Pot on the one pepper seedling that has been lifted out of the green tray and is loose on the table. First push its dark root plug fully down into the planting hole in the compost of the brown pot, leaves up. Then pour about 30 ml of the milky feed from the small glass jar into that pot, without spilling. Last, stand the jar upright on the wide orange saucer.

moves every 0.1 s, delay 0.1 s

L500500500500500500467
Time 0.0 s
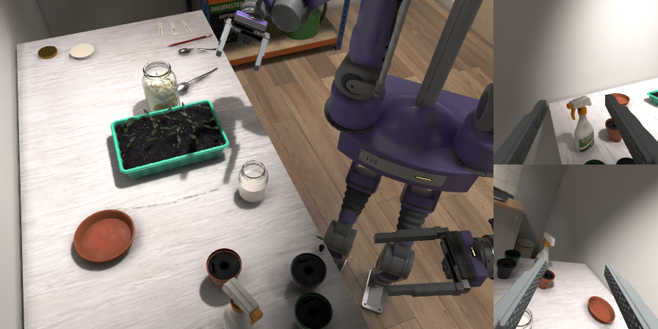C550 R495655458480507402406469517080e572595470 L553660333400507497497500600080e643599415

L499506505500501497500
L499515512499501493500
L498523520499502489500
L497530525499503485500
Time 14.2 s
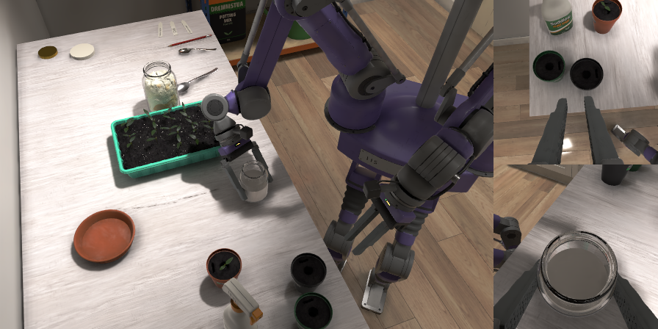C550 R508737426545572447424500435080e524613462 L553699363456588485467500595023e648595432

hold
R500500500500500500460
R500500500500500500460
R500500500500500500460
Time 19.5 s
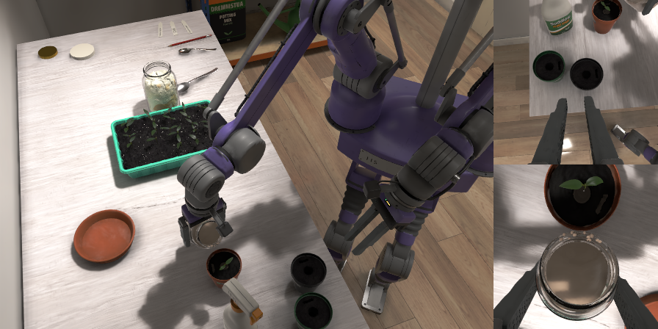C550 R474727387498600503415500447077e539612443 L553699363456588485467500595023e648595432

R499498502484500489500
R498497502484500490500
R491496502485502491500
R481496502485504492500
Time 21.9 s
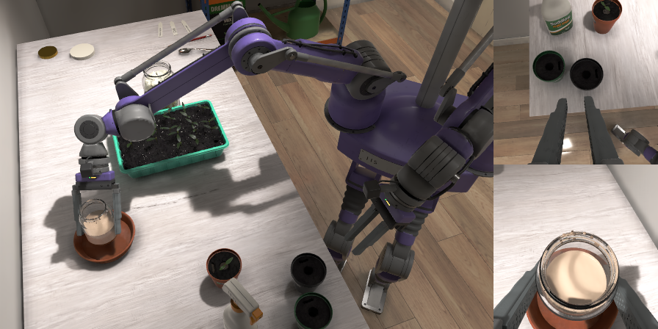C550 R412727387503572431400500495077e502643455 L553699363456588485467500595023e648595432

hold
hold
R500505501501500500500
R500510501503500500500
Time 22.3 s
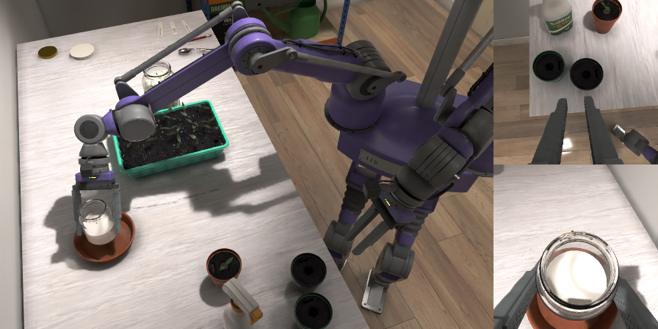C550 R412728387503572431400500496077e502643455 L553699363456588485467500595023e648595432

R500513500
R500512500
R500510501
R500507501
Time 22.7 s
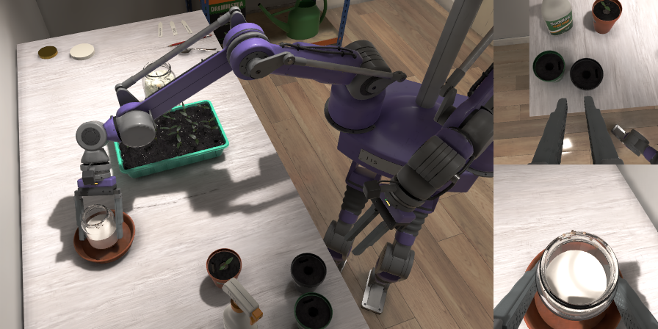C550 R412734387503574433400500496077e501646454 L553699363456588485467500595023e648595432

R500505500
R500503500500500500510
R501501500
hold
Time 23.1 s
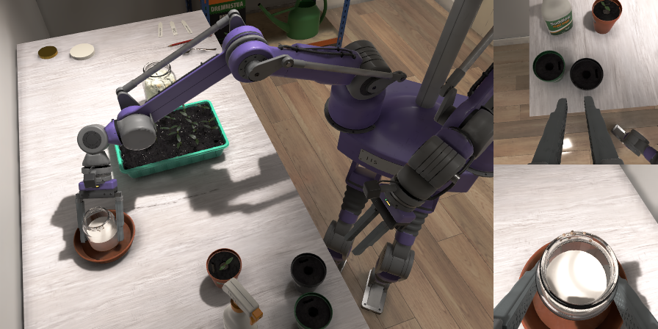C550 R412735387503574433400500496080e500647454 L553699363456588485467500595023e648595432

R500500500
hold
hold
hold
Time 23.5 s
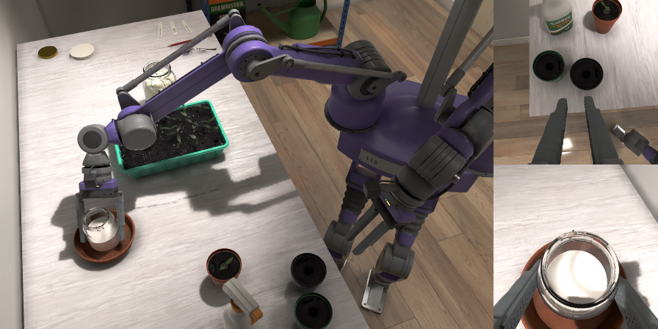C550 R412735387503574433400500496080e500647454 L553699363456588485467500595023e648595432

hold
hold
R500493506
R499486513
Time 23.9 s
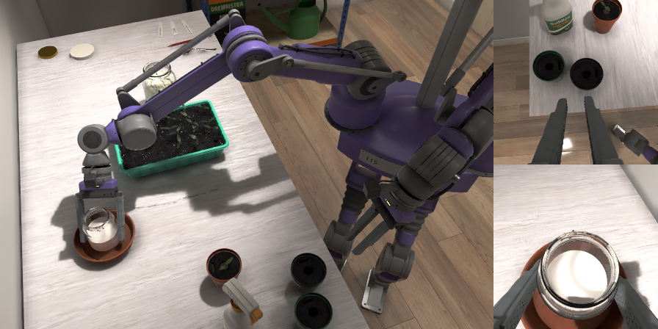C550 R412734388503574433400500495080e501646455 L553699363456588485467500595023e648595432

R499481518
R499477519
R499472520
R499469521
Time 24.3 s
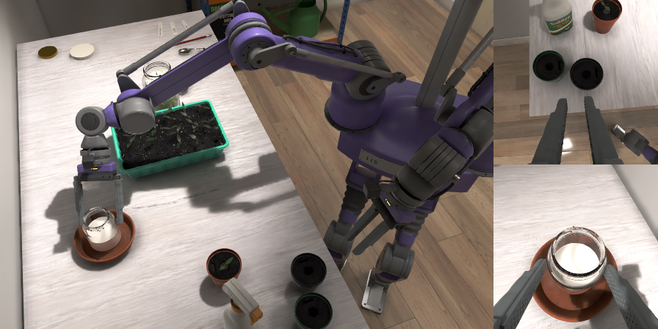C550 R411724396503574433400500496080e503639459 L553699363456588485467500595023e648595432

R499467521
R500469518
R500476513
R500485508
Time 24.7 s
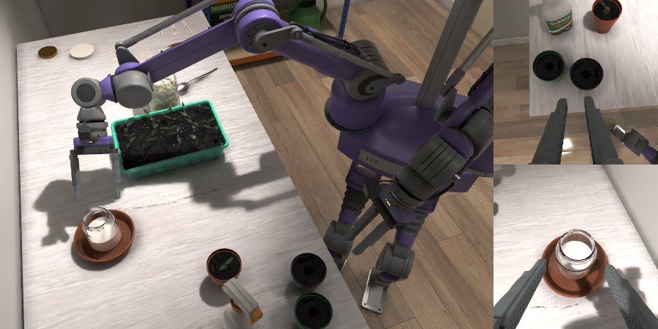C550 R411710404503574433400500495080e506632462 L553699363456588485467500595023e648595432

R500493504
hold
hold
hold
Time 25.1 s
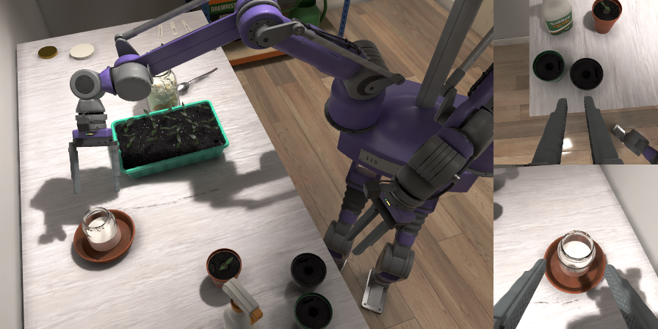C550 R411709405503574433400500495080e506631463 L553699363456588485467500595023e648595432

hold
hold
hold
hold
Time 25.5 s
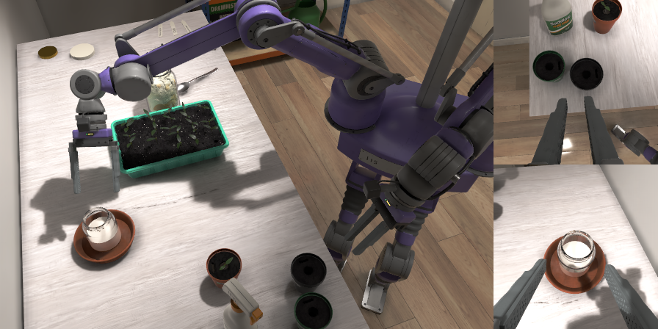C550 R411709405503574433400500495080e506631463 L553699363456588485467500595023e648595432

hold
hold
hold
hold
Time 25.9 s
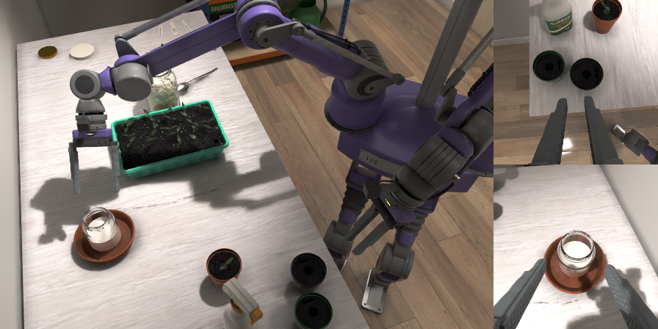C550 R411709405503574433400500495080e506631463 L553699363456588485467500595023e648595432

hold
hold
hold
hold
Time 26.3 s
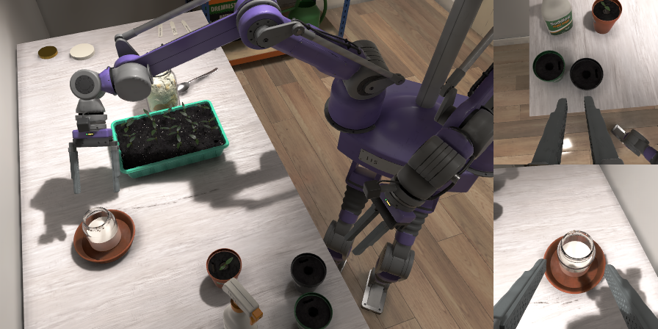C550 R411709405503574433400500496080e506631463 L553699363456588485467500595023e648595432

done
